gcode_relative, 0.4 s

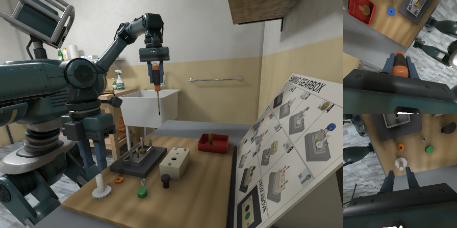R 378 -255 946, 0 0 -100, 98 -17 0, 32. L 442 101 1109, 0 -2 -100, -99 -13 0, 29. Base. Camera 641 -580 1159, -20 94 -26, 98 20 -6

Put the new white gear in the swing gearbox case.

T1 G91 G1 X3.4 Y-1.0 Z-11.1 A0.0 B0.0 C0.5 S31.9
T2 G91 G1 X0.0 Y0.0 Z0.0 A0.0 B0.0 C0.0 S0.8
